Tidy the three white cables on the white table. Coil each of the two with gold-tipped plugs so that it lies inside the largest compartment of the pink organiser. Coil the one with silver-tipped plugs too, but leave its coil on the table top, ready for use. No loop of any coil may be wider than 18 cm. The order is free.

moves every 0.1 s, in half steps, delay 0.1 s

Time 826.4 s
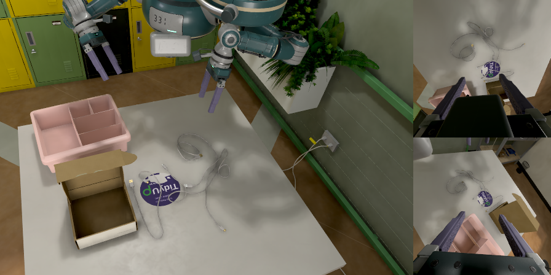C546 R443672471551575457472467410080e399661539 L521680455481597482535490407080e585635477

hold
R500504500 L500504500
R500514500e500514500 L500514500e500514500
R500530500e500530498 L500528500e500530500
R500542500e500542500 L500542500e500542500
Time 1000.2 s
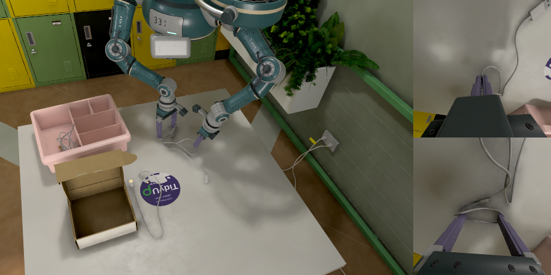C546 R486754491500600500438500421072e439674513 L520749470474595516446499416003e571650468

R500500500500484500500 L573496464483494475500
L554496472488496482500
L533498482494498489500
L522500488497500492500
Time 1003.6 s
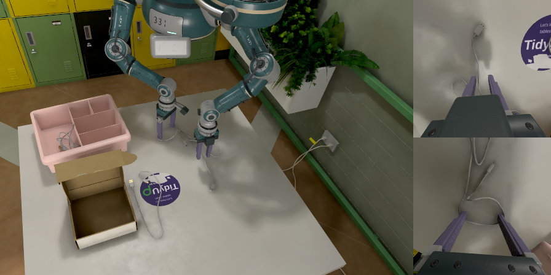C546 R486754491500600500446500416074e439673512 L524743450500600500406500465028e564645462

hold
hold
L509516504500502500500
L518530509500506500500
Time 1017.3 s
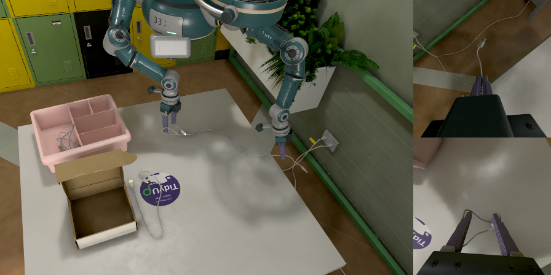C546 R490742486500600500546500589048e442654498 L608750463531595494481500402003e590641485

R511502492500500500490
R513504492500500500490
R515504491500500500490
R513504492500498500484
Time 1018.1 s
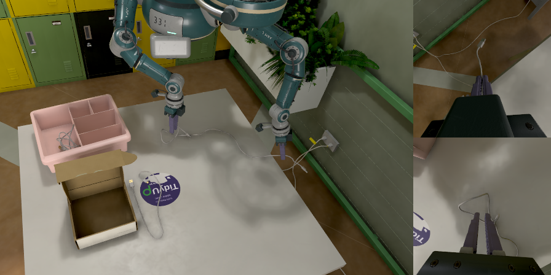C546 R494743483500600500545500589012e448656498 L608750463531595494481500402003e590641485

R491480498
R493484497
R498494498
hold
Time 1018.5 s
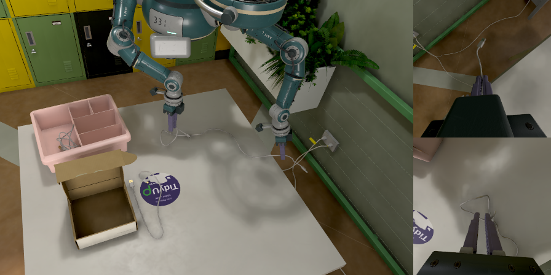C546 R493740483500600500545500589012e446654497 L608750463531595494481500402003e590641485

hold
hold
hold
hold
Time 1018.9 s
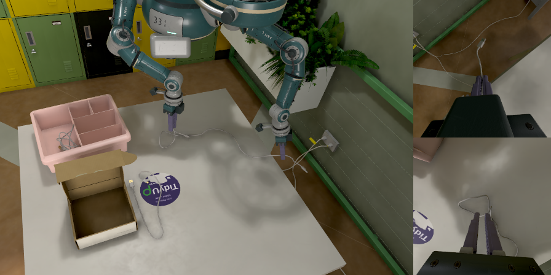C546 R493740483500600500546500589012e446654497 L608750463531595494481500402003e590641485

hold
hold
hold
hold
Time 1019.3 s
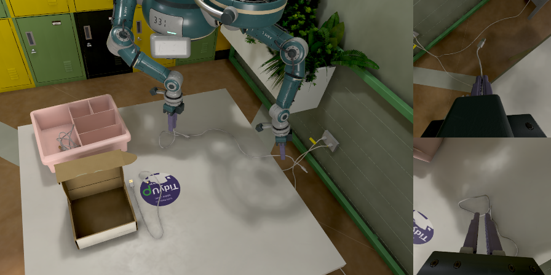C546 R493740483500600500546500589012e446654497 L608750463531595494481500402003e590641485

hold
hold
hold
hold
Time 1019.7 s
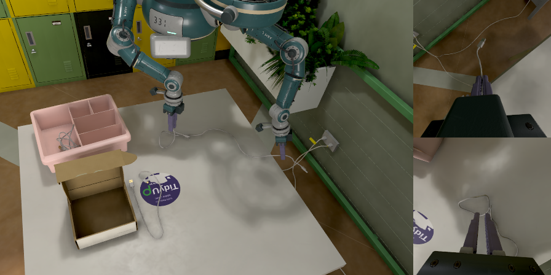C546 R493740483500600500546500589012e446654497 L608750463531595494481500402003e590641485

hold
hold
R498500498500546500500
R496500499500590500500
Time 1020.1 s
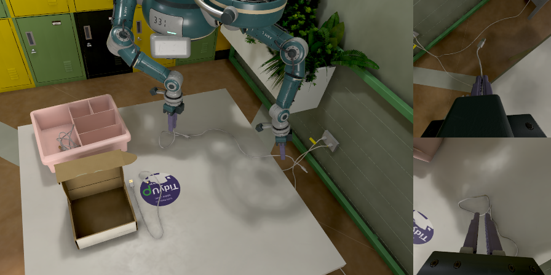C546 R493740483500600500546500589012e446654497 L608750463531595494481500402003e590641485

R494502499500610500500
R495502497500610500503
R495500497500610500500
R495500497500610500504
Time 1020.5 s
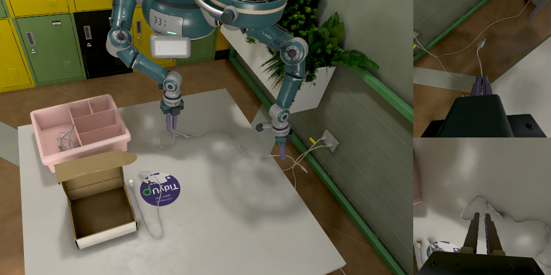C546 R492740482500600500593500537012e444656499 L608750463531595494481500402003e590641485

R498502498500610500500
R496502499500610500505e495524515
R496500499500608500500
R495502497500608500500
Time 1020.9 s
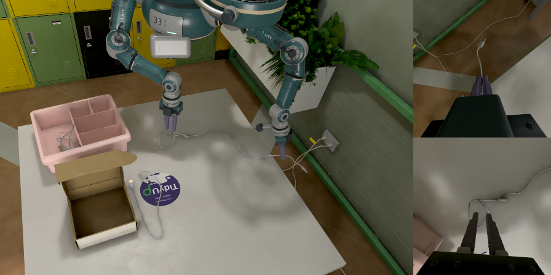C546 R491740482500600500591500458018e443660501 L608750463531595494481500402003e590641485

R495502497498610500500
R495500497498610500500
R496500499500610500500
R495502497500610500503
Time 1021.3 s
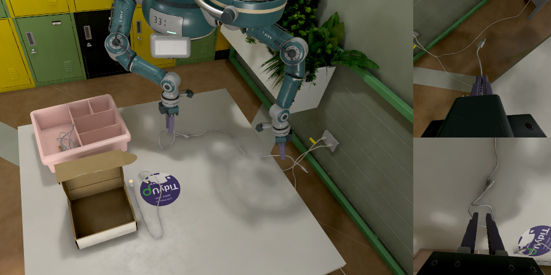C546 R490741481500600500533500406018e442664504 L608750463531595494481500402003e590641485

R495502497500610500500
R496502499500610500504
R496502499500610500500e502526522
R495500497498608500500
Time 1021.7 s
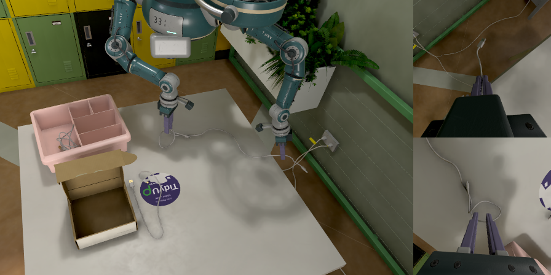C546 R489741481500600500454500411018e442668507 L608750463531595494481500402003e590641485

R495500497498610500500
R495502497500610500500
R498502498500610500500
R498502498500610500500
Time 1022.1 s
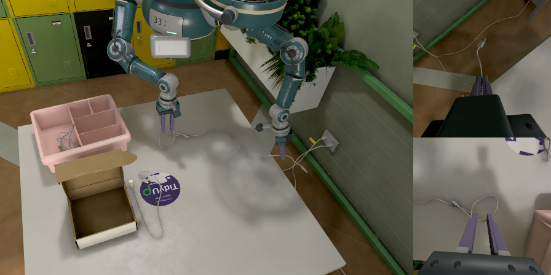C546 R488741480500600500404500472022e442673511 L608750463531595494481500402003e590641485

R496500499500610500500e506510513
R495500497500610502500e501502504
R498500498498610502500e500500498
R500500500498608500500e500500500
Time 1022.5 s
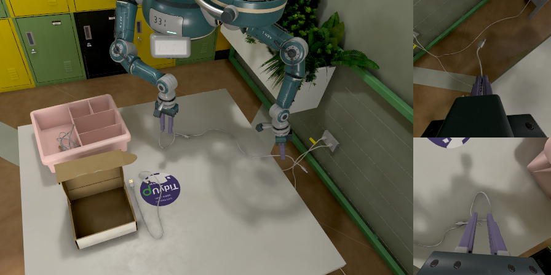C546 R487741480500600500414500550022e444675514 L608750463531595494481500402003e590641485

R500500500500608500500e500500502
R500500500500610500500
R500500500500610500500
R500504502500604500500
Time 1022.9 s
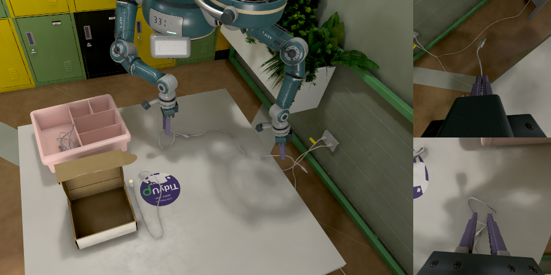C546 R487741480500600500476500597022e444676515 L608750463531595494481500402003e590641485

R500516500500564500500
R500530500500524500500
R500540500
R500544500 L500500498500502500500
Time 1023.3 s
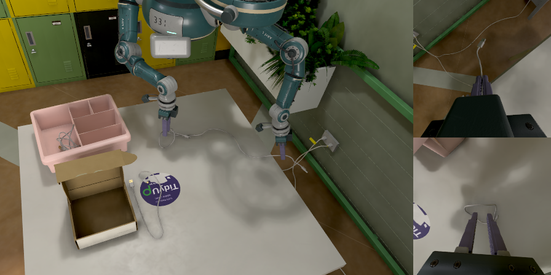C546 R487744480500600500525500597022e447678518 L608750463531595494481500402003e590641485

R500540500 L497498484500504498500
R500532500498498500518 L494496467500508498500
R498520500 L491494451499510496500
R496510501500500500536 L489492443497512496500
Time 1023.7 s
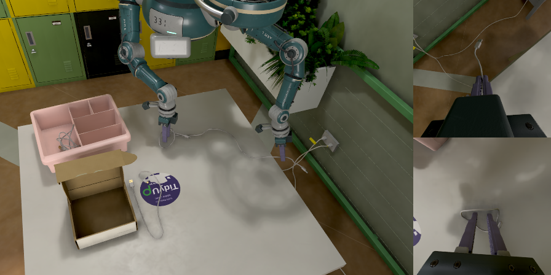C546 R487753480500600500525500597022e450679519 L607750460532595493478500402003e589641484

R492504503 L487492439497514496500
R491500508500500498540 L489492441499514494500
R488500512500500500534 L499492449499510494500
R484500515500500500531 L510494464497506494500
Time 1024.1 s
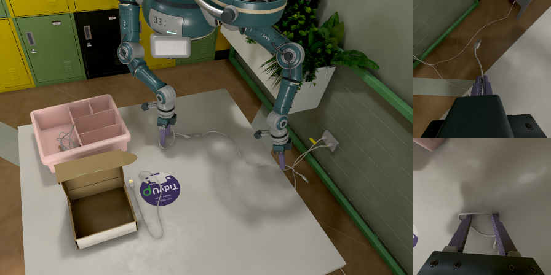C546 R486754481500600500525500597048e449679520 L605748447534593489469500405003e586643480

R485500519 L520498476497504494500
R484500523 L527500483
R487500529 L532500488497500496500
R489500528 L533498490497500494500
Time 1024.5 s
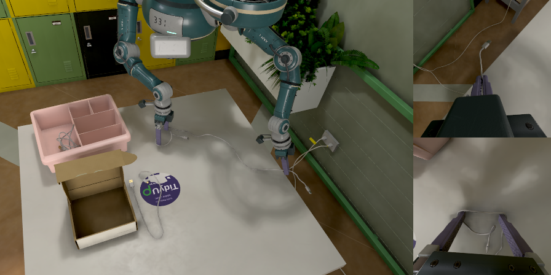C546 R482754485500600500525500597079e444681523 L608748441536592486466500406003e585645478

R493502518 L527500491
R497502507 L521500490499500496500
R500500500 L511500494
hold
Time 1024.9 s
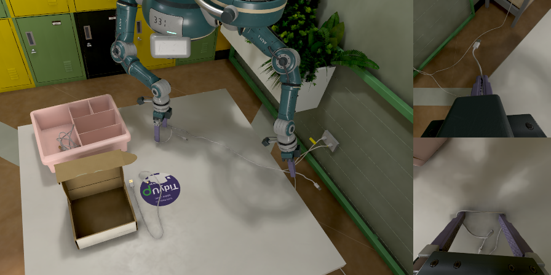C546 R481754488500600500525500597079e441683526 L614748439539591485466499406003e583647478

hold
L502498500
hold
hold
